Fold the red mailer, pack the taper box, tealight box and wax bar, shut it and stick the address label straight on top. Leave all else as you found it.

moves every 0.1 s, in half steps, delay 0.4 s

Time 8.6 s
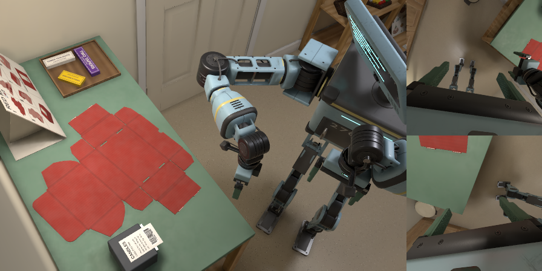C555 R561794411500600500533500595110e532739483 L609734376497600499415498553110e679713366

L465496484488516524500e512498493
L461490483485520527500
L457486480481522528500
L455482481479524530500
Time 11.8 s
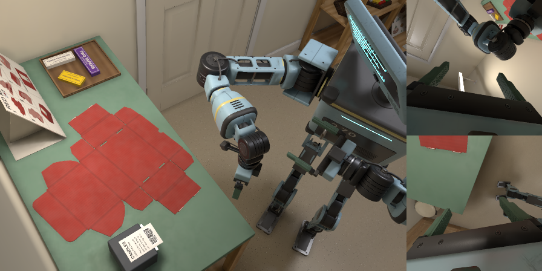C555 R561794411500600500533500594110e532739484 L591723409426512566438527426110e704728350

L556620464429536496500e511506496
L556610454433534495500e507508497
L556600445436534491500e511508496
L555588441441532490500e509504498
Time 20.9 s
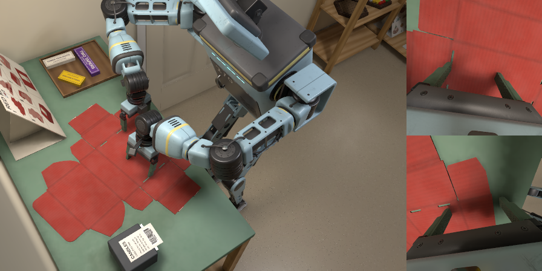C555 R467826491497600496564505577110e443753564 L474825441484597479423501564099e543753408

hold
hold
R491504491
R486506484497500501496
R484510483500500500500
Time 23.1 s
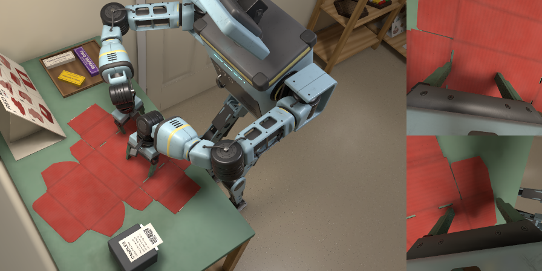C555 R465824488516597520561474575096e444753552 L474825441482596480423499563100e543754407

R496498496510500489500
hold
hold
R502498505482498518524
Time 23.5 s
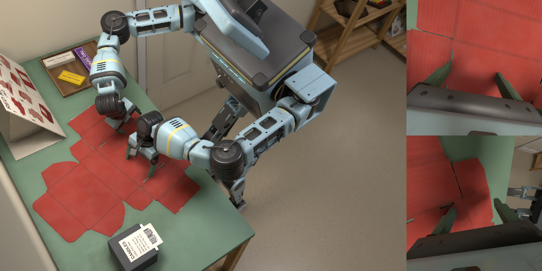C555 R464821486531587538556451567086e446754540 L474825441483596480423499563100e543754407

R504492513463498533500
R510500521451500538500
R515514523451500540500
R512522515462500530500
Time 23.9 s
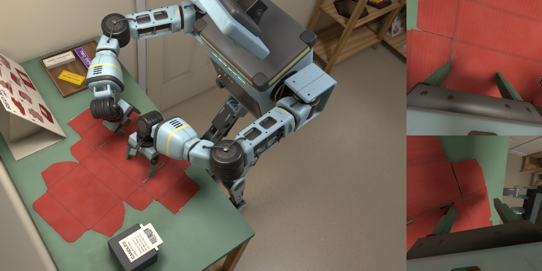C555 R464821486534585540554447565087e446754539 L474825441483596480423499563100e543754407

R506526505478500516500
R500530500489500508500
R498528499492500507500
R494520495
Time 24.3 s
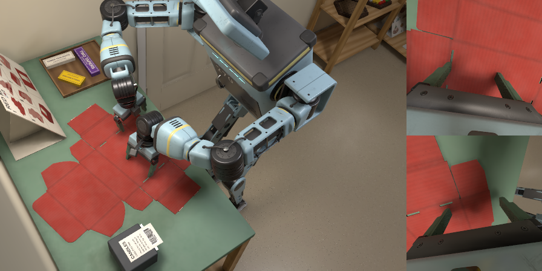C555 R466821490507599510563488577110e443750558 L474825441483596480423499564100e543754407

R488510487497498501496
R486510484500500500500
R490516488504500497496
R491516491
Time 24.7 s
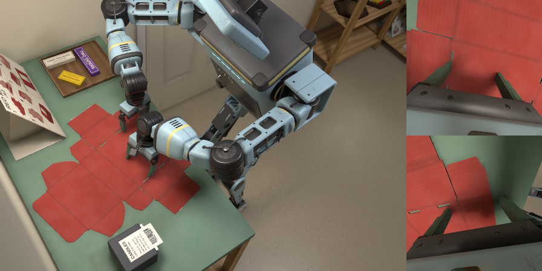C555 R467827490497600497564504577110e443753563 L474825441483596480423499564100e543754407

R495516497501500498496
R495516497
R495516497504500497500
R496514496505500494500
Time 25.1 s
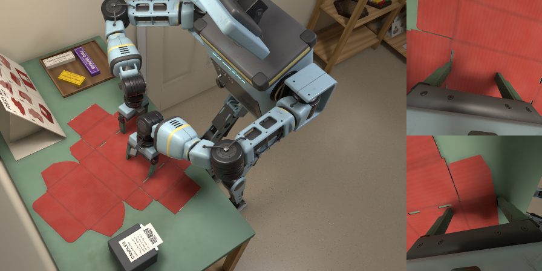C555 R465828489498600498563502577103e443754561 L474825441482596480423499563100e543754407

R496510496509500491496
R494508495514500489500
R494504495519500485500
R492500494521502481500
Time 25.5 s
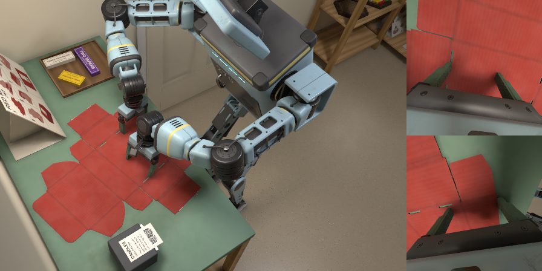C555 R465828489499600499563502578102e443754561 L474825441482596480423499563100e543754407

R492498494523502480500e503496459
R491496491524502479506e504496453
R489494490526502480500
R489496490526502480506 L502516501
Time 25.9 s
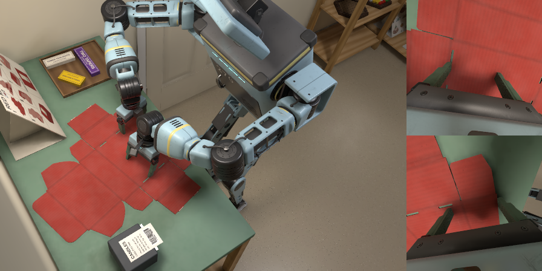C555 R465826489505600506563492577102e443753558 L474825441482596480423499563100e543754407

R488494487523502480500
R490494488522500482496
R490494488520500483500
R493496492513500488497
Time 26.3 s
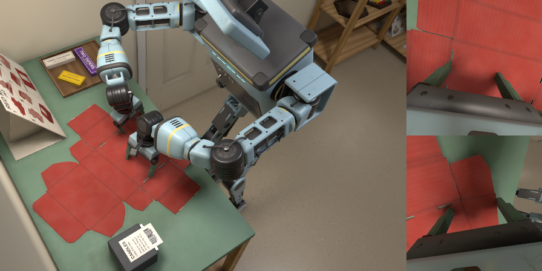C555 R465823488519595523560470574098e444752550 L474825441482596479422499563100e543754407

R494502495504500496500
hold
hold
R502498505481500515525
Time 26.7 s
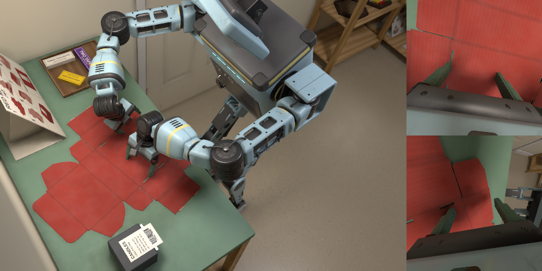C555 R463821486531587539555450567089e446754540 L474825441483596480423499563100e543754407

R506492514461500532500
R513498522452500541500
R518514522451500540500
R514522516462500530500
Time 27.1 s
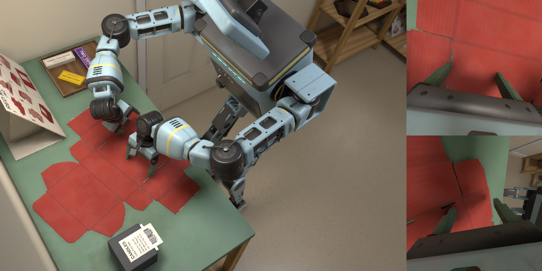C555 R463821486532586539555449567085e445753542 L474825441483596480423499563100e543754407

R506526505478500516500
R498528499489500508500
R496530498493500505500
R494522495494500504500e501502498
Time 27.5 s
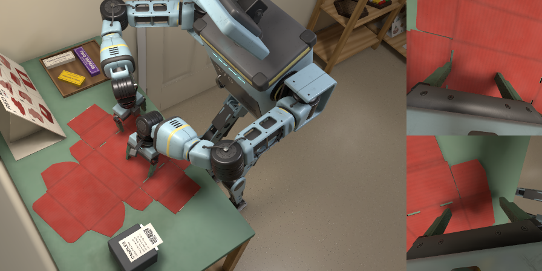C555 R465821490507599509563489577110e443750558 L474825441483596480423499564100e543754407

R490510488497498501496e500496491
R488510485500498500500e500504487
R490516488503500499496
R489516490501502498496
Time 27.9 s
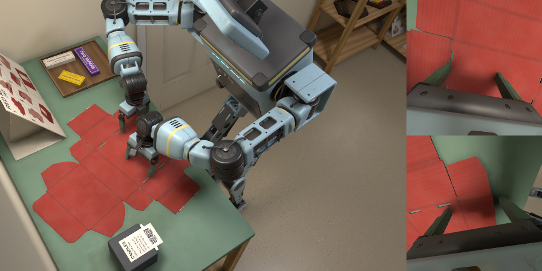C555 R466827490497600497563504577110e443753563 L474825441483596480423499564100e543754407

R492516494501500498496
R495516497501500498496
R495516497504500497500
R495514497507500495496
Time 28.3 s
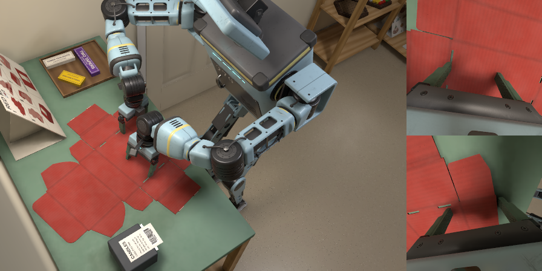C555 R465828489498600498563502578103e443752561 L474825441482596480423499563100e543754407

R495512497508500493500
R493508496515500488500
R493502496520500483500
R492500494522500482500
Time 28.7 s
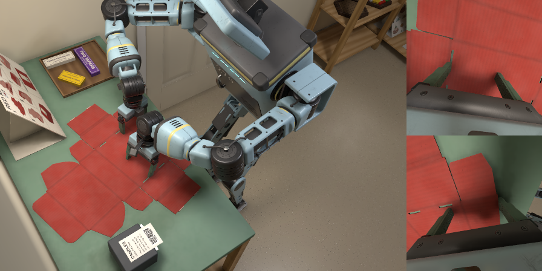C555 R465828488499600499563502578101e443752560 L474825441482596480423499563100e543754407

R492498494522500482506
R490496493523500480500
R491496491524500479506
R489494490526502480506
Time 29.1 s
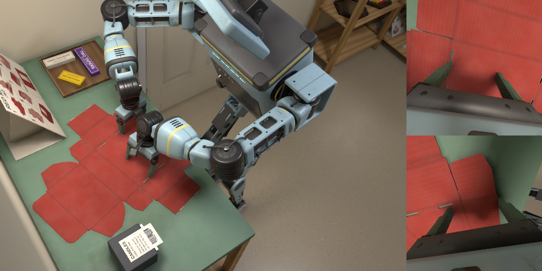C555 R465826488505600506563492577101e443752558 L474825441482596480423499563100e543754407

R490494488525502481506
R488494487522502482506
R488496487520502483506
R491500491512502490506
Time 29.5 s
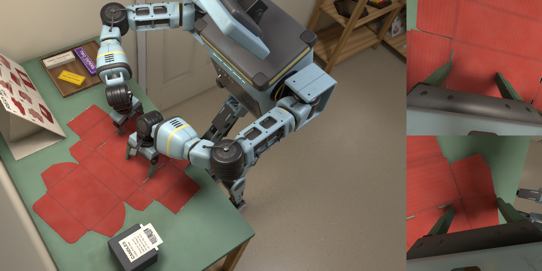C555 R464823488521595525559467574096e444752547 L474825441482596480422499563100e543754407

R495504493504502497506
hold
hold
R497500501479500519522
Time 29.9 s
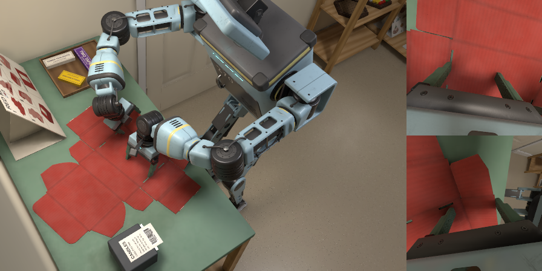C555 R463820486532586539554449567091e446754540 L474825441482596480422499563100e543754407

R501496507458498535500e480464584
R509500518451498540500
R515514523450500542500
R512522515448500541500
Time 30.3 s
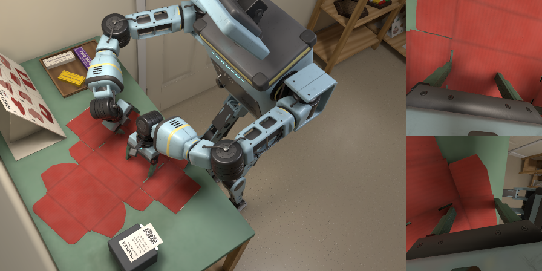C555 R463820486533585541553447566088e446754539 L474825441482596480423499563100e543754407

R504520502450500537500
R492510489464500527500
R480496477481500515500
R480482474492500507500
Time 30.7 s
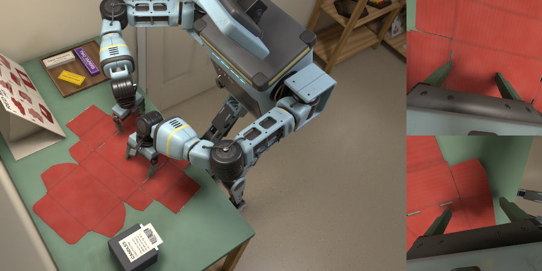C555 R465821489505599509562490578110e443749558 L474825441483596480423499563100e543754407

R484468478
R483460480
R479460476e497474487
R473464469e498474481
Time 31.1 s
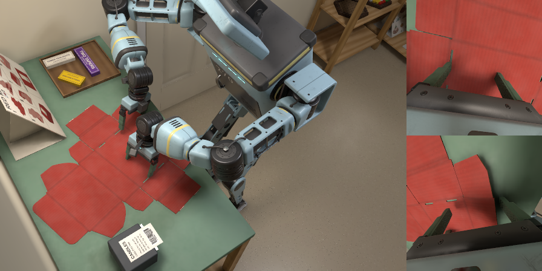C555 R463822487484597480560525576110e443751568 L474825441483596480423499563100e543754407

R466466460
R463476454501500498500
R461488453504500496500
R458500450507500495500
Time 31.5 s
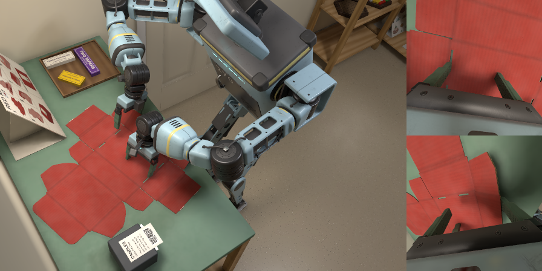C555 R460814482484597480560525576110e443746565 L474825441482596480423499563100e543754407

R456510449508500493500
R461526453511500492500
R464538460511500492500
R473542469511500492500
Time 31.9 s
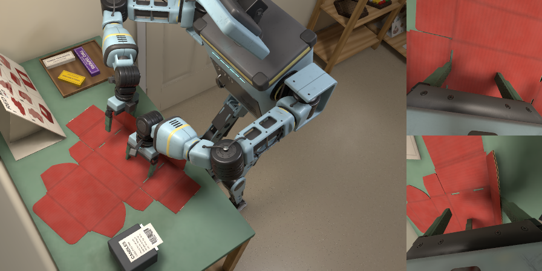C555 R453810475486597482560522576110e443744559 L474825441482596480423499563100e543754408

R480544478511500492500
R488532487
hold
R492520494496500503500
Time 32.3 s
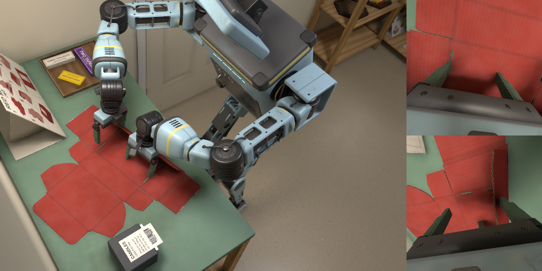C555 R445815464494599492562510578110e445748544 L474825441483596480423499563100e543754408

hold
hold
hold
hold
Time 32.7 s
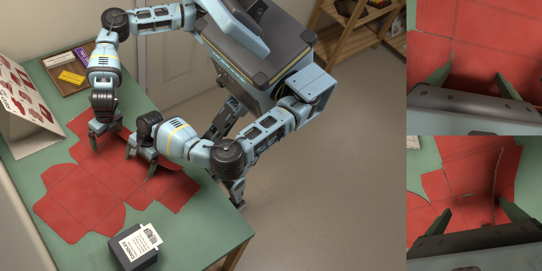C555 R444818463498600498562503579110e446749540 L474825441482596479423499563100e543754408

hold
hold
hold
hold
